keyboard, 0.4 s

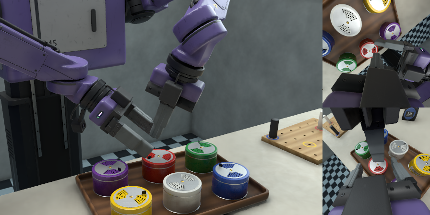R -19 303 651, 79 60 -12, -15 0 -99, 85. L -3 277 638, -34 93 10, -90 -35 25, 0. Camera 389, 1 34 94, 100 -2 0

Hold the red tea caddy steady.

R> d12 f31 s4 L> a12 f18 w2 j1
